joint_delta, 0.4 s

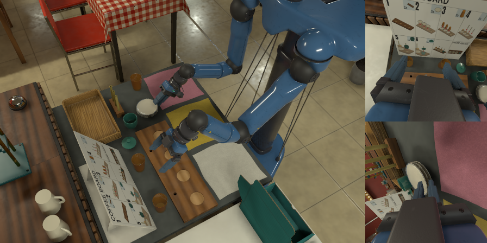R joints -2 -9 124 -2 -67 92, 529 -204 840, 74 0 -67, -67 0 -74, 15. L joints 2 41 102 5 -101 -4, 715 217 1063, 67 -6 -74, -9 -100 0, 94. Torso joints 588. Base. Camera 949 785 2130, -30 -51 -81, -88 47 3

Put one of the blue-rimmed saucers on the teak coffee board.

R503500500506500500485 B500500500
